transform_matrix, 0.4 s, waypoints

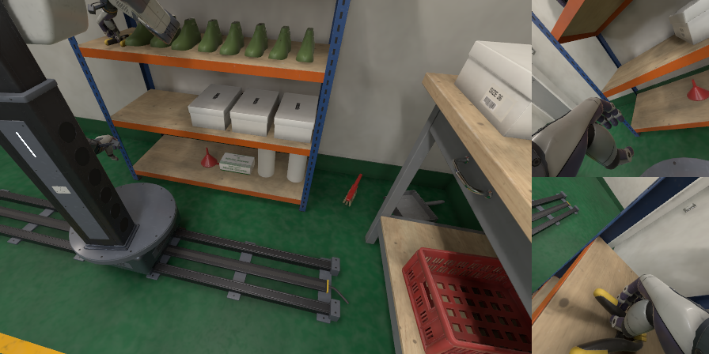R 591 93 866, 25 -10 -96, 37 93 0, 12, tips 15 30 125, 21 57 126, 4 58 126, -13 60 122, -28 58 110. L 177 36 494, 35 1 -94, -91 -25 -34, 48, tips 15 -16 124, 21 -78 126, 4 -79 126, -12 -79 121, -28 -81 109. Base. Camera -700 -652 1174, 74 0 -67, 2 -100 3
right matrix: -0.893 0.370 0.254 0.591 0.356 0.929 -0.103 0.093 -0.274 -0.002 -0.962 0.866; gripper: 0.012; thumb: 0.015 0.030 0.125; index: 0.021 0.057 0.126; middle: 0.004 0.058 0.126; ring: -0.013 0.060 0.122; little: -0.028 0.058 0.110
left matrix: 0.240 -0.906 0.350 0.177 -0.967 -0.253 0.006 0.036 0.083 -0.340 -0.937 0.494; gripper: 0.048; thumb: 0.015 -0.016 0.124; index: 0.021 -0.078 0.126; middle: 0.004 -0.079 0.126; ring: -0.012 -0.079 0.121; little: -0.028 -0.081 0.109
base: 0.000 0.000 0.000

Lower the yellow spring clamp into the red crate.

right matrix: -0.893 0.371 0.254 0.591 0.356 0.929 -0.103 0.099 -0.274 -0.002 -0.962 0.873; gripper: 0.000; thumb: 0.020 0.071 0.105; index: 0.020 0.037 0.116; middle: 0.005 0.048 0.120; ring: -0.012 0.055 0.120; little: -0.027 0.055 0.110
left matrix: 0.241 -0.905 0.350 0.177 -0.967 -0.255 0.006 0.036 0.084 -0.340 -0.937 0.494; middle: 0.004 -0.079 0.125; little: -0.027 -0.082 0.109
